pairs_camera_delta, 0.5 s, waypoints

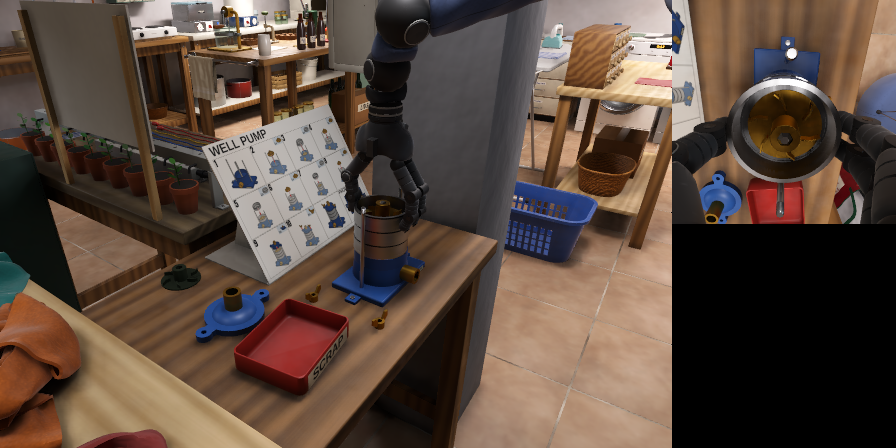R 88 -26 921, 1 89 46, 81 26 -52, 100, tips 0 -63 177, 15 60 179, -15 59 179. Base. Camera 554, -1 -89 -46

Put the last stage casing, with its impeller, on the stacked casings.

position x=-1 y=-24 z=-12 rotation rx=+0.0 ry=+0.0 rz=-0.1 grip=+20 thumb thumb_x=+0 thumb_y=-10 thumb_z=+0 index index_x=+0 index_y=+12 index_z=+0 middle middle_x=+0 middle_y=+12 middle_z=+0 | base forward=+0 left=+0 turn_left=+0.0
